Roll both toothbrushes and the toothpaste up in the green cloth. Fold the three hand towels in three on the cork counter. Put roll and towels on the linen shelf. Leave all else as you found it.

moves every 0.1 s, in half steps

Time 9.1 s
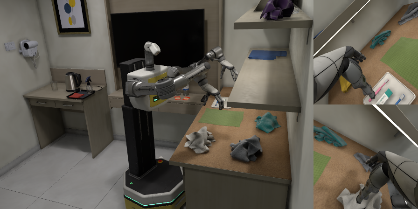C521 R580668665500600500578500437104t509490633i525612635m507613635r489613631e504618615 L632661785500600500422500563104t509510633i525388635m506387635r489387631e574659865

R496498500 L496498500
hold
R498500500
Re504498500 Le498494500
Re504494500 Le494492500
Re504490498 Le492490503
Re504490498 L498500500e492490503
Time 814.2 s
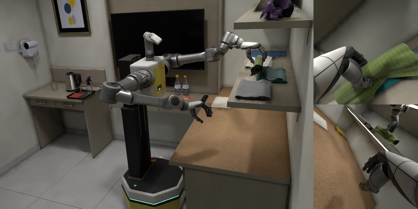C521 R559669620552585495578455544039t514522634i525578635m506579636r489579631e429615605 L649599662543588483418547533037t513481635i524428636m507428636r488429632e596606760

L500490502t502482497
Lt502482497
Lt502482497
L498496504t502482497
Lt502482497
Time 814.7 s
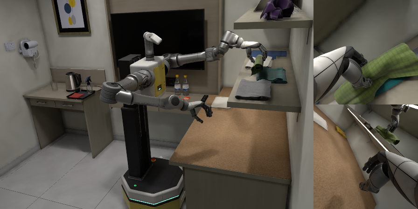C521 R559669620552585495578455544039t514522634i525578635m506579636r489579631e429615605 L649598662544588483418547533037t513481635i524428636m507428636r488429632e596605759

Lt502482497
Lt502482497
Lt502482497
Lt502482497
Lt502482497
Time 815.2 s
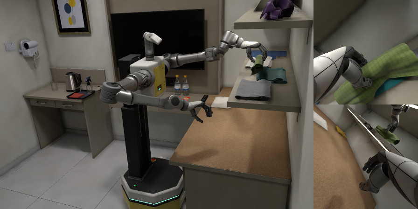C521 R559669620552585495578455544039t514522634i525578635m506579636r489579631e429615605 L649598662544588483418547533037t513481635i524428636m507428636r488429632e596605759

Lt502482497
Lt502482497
Lt502482497
Lt502482497
Lt502482497
Lt502482497
Lt502482497
Lt502482497
Lt502482497
Lt502482497
Lt502482497
Lt502482497
Lt502482497
Lt502482497
Lt502482497
Lt502482497
Lt502482497
Lt502482497
Lt502482497
Lt502482497
Lt502482497
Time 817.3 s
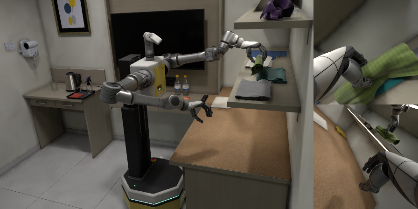C521 R559669620552585495578455544039t514522634i525578635m506579636r489579631e429615605 L649598662544588483418547533037t513481635i524428636m507428636r488429632e596605759

Lt502482497
Lt502482497
Lt502482497
Lt502482497
Lt502482497
Lt502482497
Lt502482497
Lt502482497
Lt502482497
Lt502482497
Lt502482497
Lt501490498i500504499r500503499
Lt499497500i500501500m500502500
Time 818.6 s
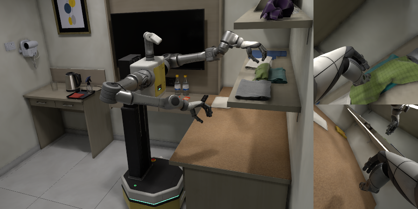C521 R559669620552585495578455544039t514522634i525578635m506579636r489579631e429615605 L649598662544588483418547533015t516464632i524435634m507432634r488433631e596605759

Lt499498500i500501500
Lt499505502i501497502m500500501r500498500
Li501496502m500498501
Lt500499500i500499500m500500501
L498500504t500499501i500500499
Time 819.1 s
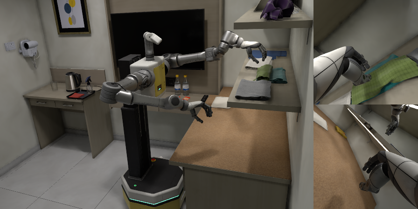C521 R559669620552585495578455544039t514522634i525578635m506579636r489579631e429615605 L649598662544588483418547533019t516467634i525432635m507432635r488432631e596605759

L500502502i501500500
L502502502i500499501
Lm500499500
hold
hold
hold
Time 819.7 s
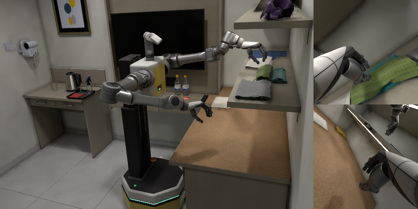C521 R559669620552585495578455544039t514522634i525578635m506579636r489579631e429615605 L650599662544588483418547533018t516466635i525432636m507432636r488432631e596606759

Re498512498
Re498528498
Re496542498
Re496554498
Re496570498
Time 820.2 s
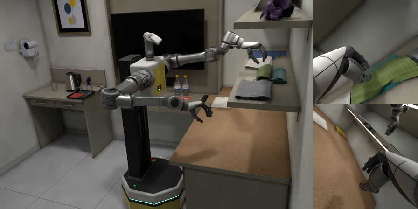C521 R559669620552585495578455544039t514522634i525578635m506579636r489579631e427624605 L650599662544588483418547533018t516466635i525432636m507432636r488432631e595606759

Re496588502
R498494504e500574502 Lt500502500i500498500m500498500r500498500
R500482502498498498500e504530500 Lt499506500i500495500m500495500r500495500
R504468502494496494500 Lt499509500i500492500m500492500r500492500
R508448499489494493500 Lt498510500i500490500m500490500r500490500
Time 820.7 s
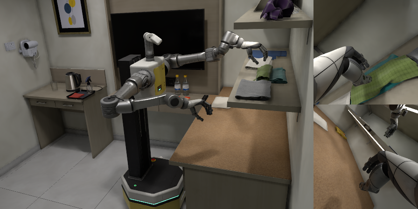C521 R559664620554584494576455547039t514522634i525578635m506579636r489579631e426636606 L650599662544588483418547533032t515473635i525425636m507425636r488425631e595606759

R510436499489492491500 L500498506t498510500i500489500m500490500r500489500
R514422497487490489500 L500496506t498511499i500489500m500489500r500489500
R516414495487488487500 L500496506t498511499i500490500m500489500r501489500
R518408495485486487500 L500496504498500500500t498510500i500490500m500490500r501490500
R520408495487488487500 Lt499507500
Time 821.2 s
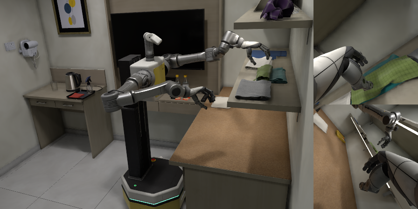C521 R564644618563577490565454560039t514522634i525578635m506579636r489579631e429628604 L650598662543588482418547533066t512490634i525408636m507408636r489407631e596606759

R520412495489488489500 L500498504r500497500
R522420494491490493500 L500498504
R524426494492492495500e537468489 L500498504
R528428496494494496500e545464489 L500498504
R532428500496494496500e551470488 L502498504
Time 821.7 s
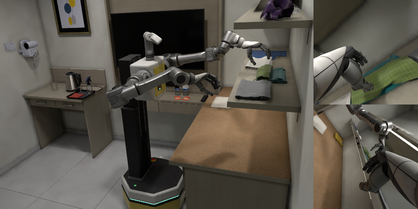C521 R571624616568573490558455568039t514522634i525578635m506579636r489579631e438621602 L651598662544588482418547533069t512492634i525406636m507407636r489406631e596605759

R538428503496494496500e563486485 L502500502
R542430503494496498500 L502498500
R546436503496496498500 L502498502
R548442504496494498500 L502500504
R552450504496494498500 L502500502
